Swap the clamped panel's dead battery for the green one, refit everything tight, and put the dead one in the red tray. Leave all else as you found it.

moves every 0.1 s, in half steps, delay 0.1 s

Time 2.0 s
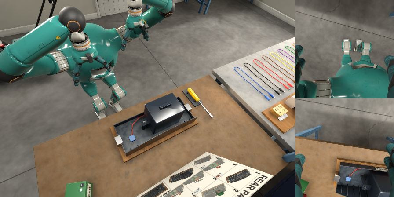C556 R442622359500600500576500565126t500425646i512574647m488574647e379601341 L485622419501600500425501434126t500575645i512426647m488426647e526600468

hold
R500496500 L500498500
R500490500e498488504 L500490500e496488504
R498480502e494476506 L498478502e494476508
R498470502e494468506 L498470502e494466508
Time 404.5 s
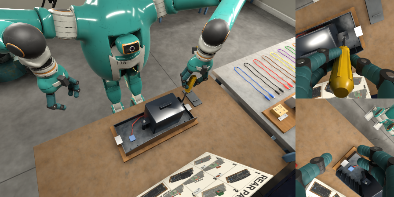C556 R432613320500600500530500595040t500471645i512528647m488528646e361563343 L547620351500600500600500495012t500514644i512488645m488482646e579560418

L502500496500610500500t500480490i500514494m500522491
L502500498500614498500t500477488i500516493m500524490
L500500498500616498500t500475487i500518492m500526489
L500500498500616500500t500474486i500519492
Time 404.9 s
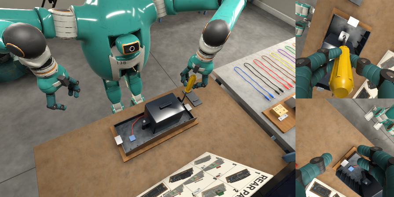C556 R432613320500600500530500595040t500471645i512528647m488528646e361563343 L547620350500600500563500422013t500515644i512487645m488482646e580564416

L498500496500616500500e500510494
L498500496500614498500i500518492
L498500498500614498500t500475487m500525489
L498500498500614500500
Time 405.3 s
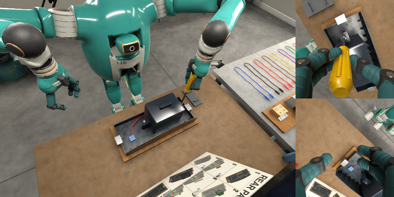C556 R432613320500600500530500595040t500471645i512528647m488528646e361563343 L547620349501600501481501402012t500515644i512488645m488483646e581567415

L496500500500616500500t500477488i500517493m500524490
L496500500500616500500i500516493
L496500500500616500500e502508498
L498500500500616500500t500477489m500523490
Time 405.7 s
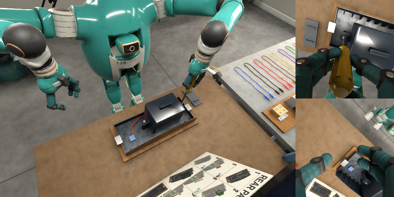C556 R432613320500600500530500595040t500471645i512528647m488528646e361563343 L546620349501600500413501451013t500515644i512488645m488483646e581570414

L498500502500614500500
L498500502500614500500
L498500502500616500500
L498500502500616502500t500478489i500515493
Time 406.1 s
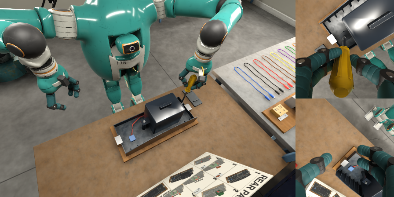C556 R432613320500600500530500595040t500471645i512528647m488528646e361563343 L546620350501600500406501535013t500515644i512488645m488483646e582573413

L498500504500616500500e504508502
L500500504500616500500t500479490i500514494m500522491
L500500502500616500500
L500500502500614500500
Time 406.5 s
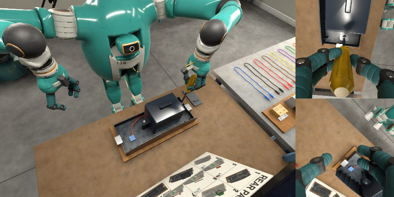C556 R432613320500600500530500595040t500471645i512528647m488528646e361563343 L546620350501600499467501594013t500515644i512488645m488483646e583576414

L502500502500614500500
L502500502500606500500
L500500502500568500500
hold
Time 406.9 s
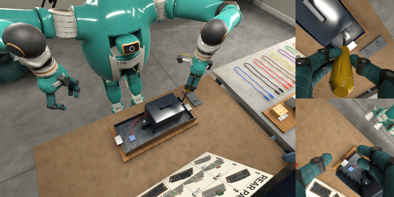C556 R432613320500600500530500595040t500471645i512528647m488528646e361563343 L546620351500600499537501593013t500515644i512488645m488483646e583578414

L500500500t500482492i500512495m500519492
Lt500487495i500508497m500516495
hold
L502500500500500502500
L504500502t500490496i500506498m500512496e502494508
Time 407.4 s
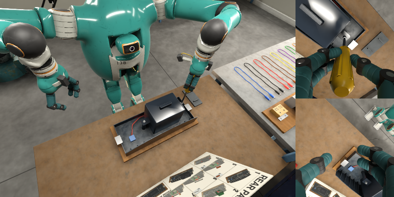C556 R432613320500600500530500595040t500471645i512528647m488528646e361563343 L546620351500600499538501592014t500516645i512488645m488483647e583578414

Lt500496498i500502499m500504498
Lt500501500i500499500m500499500
Lt500502500i500498500m500498500
Lt500503500i500497500m500497500
Lt500504500i500496500m500496500
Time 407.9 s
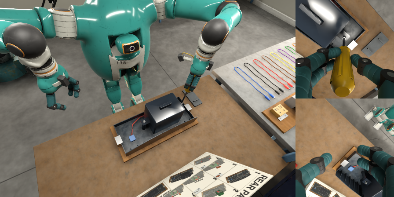C556 R432613320500600500530500595040t500471645i512528647m488528646e361563343 L547620351499600499538501592018t500518645i512486645m488481647e583577414

Lt500510500i500489501m500491500
Li500489501m500493500
Li500491501
hold
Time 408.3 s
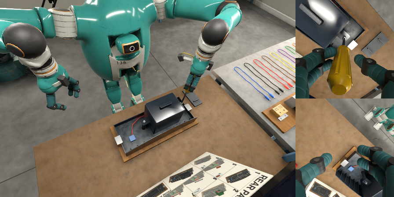C556 R432613320500600500530500595040t500471645i512528647m488528646e361563343 L547620351499600499538501592035t500527645i512476646m488473647e583577414

L500500500500494500500
L500500498500454500500
L498500498500410500500i500499500
L498500498500390500500
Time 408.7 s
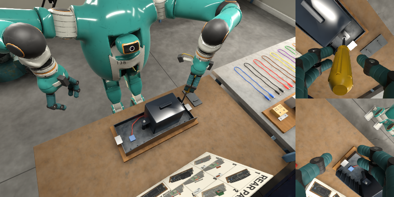C556 R432613320500600500530500595040t500471645i512528647m488528646e361563343 L547620351500600499515501599038t500528645i512473647m488472647e583577414

L498500496500386500500
L500500496500384500500e496484500
L500500496500384500500
L500500498500386502500
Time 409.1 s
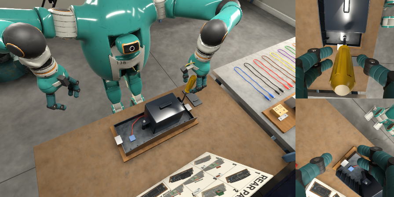C556 R432613320500600500530500595040t500471645i512528647m488528646e361563343 L546620350501600499434502575039t500528645i512473647m488472647e582574414

L500500498500386502500
L502500498500386500500
L502500498500386500500e496482500
L502500498500384500500
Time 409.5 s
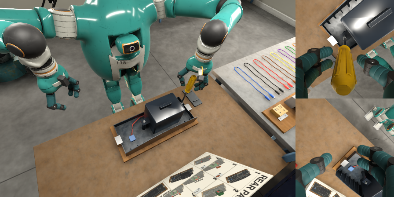C556 R432613320500600500530500595040t500471645i512528647m488528646e361563343 L546620350501600499400501500039t500528645i512473647m488472647e582571414

L502498500500384500500
L502498500500386500500
L504500500500386502500
L502500500498386502500e498482506
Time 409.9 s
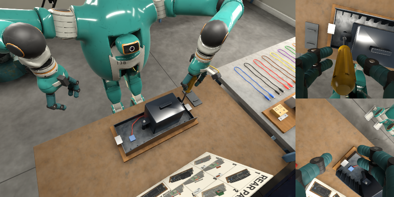C556 R432613320500600500530500595040t500471645i512528647m488528646e361563343 L547620349501600500436501423039t500528645i512473647m488472647e581569415

L502500502500386500500
L500500502500386500500
L500500502500386500500
L500500502500386500500
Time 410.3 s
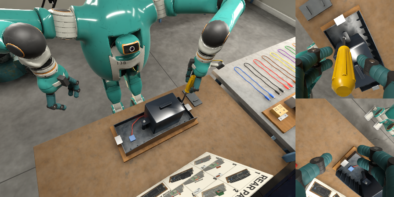C556 R432613320500600500530500595040t500471645i512528647m488528646e361563343 L547620350501600500517500401039t500528645i512473647m488472647e581566416

L500498502500384500500e494480506
L500500502500384500500
L498498502500386500500
L498502502500386500500
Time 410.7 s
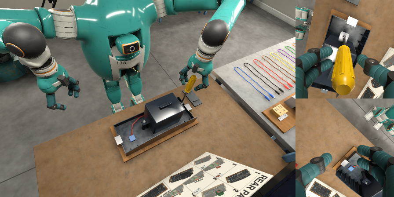C556 R432613320500600500530500595040t500471645i512528647m488528646e361563343 L547620350501600500580500440039t500528645i512473647m488472647e580562417

L498500502498394500500
L500500502500434500500
L500498500500478500500
L500500500500496500500
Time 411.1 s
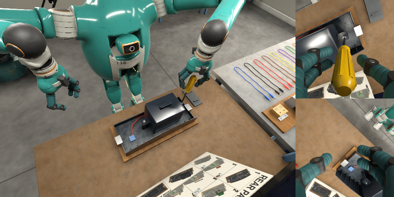C556 R432613320500600500530500595040t500471645i512528647m488528646e361563343 L547620351501600500600499508039t500528645i512473647m488472647e579560417

hold
hold
L500500500500502500500t500497501i500504500m500504500
L502500500t500496499i500504499m500504499
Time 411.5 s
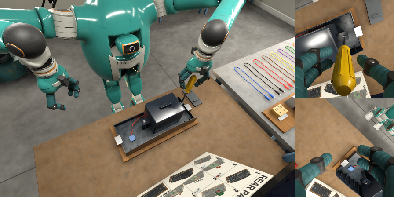C556 R432613320500600500530500595040t500471645i512528647m488528646e361563343 L547620351501600500600499509039t500528645i512473647m488472647e579560417

L502500500498502500500t500483495i500514497m500514496
Lt500494500i500506500m500507500
Lt500496500i500502500m500502500
Lt500487496i500510497m500511497
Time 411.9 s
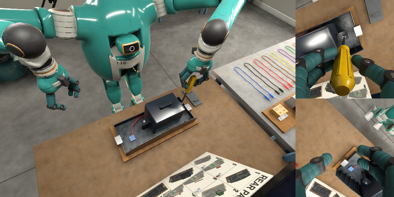C556 R432613320500600500530500595040t500471645i512528647m488528646e361563343 L547620351501600499600499508020t500518644i512482645m488481646e579560418

Lt500470484i500524490m500525489
L500500500502508500500t500466479i500528487m500530486
L500500500502548500500t500471482i500523490m500529487
L500500500500590500500t500475486i500518492m500525489e504508498
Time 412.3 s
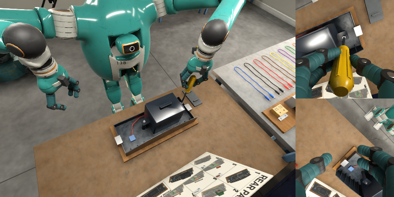C556 R432613320500600500530500595040t500471645i512528647m488528646e361563343 L547620351500600500600500500013t500514643i512487644m488482645e580561417

L502500498500610500500t500476488i500517493m500524490
L502500498500614498500t500473485i500520491m500527488
L500500498500616498500t500470482i500523489m500530486
L498500498500614500500t500468480i500524488m500531485
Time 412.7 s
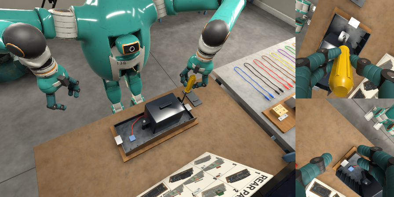C556 R432613320500600500530500595040t500471645i512528647m488528646e361563343 L547620350501600500568499427013t500515643i512487644m488483645e581564416

L498500498500614500500e502510498
L500500498500614498500
L500500498498614498500
L498500498500616500500
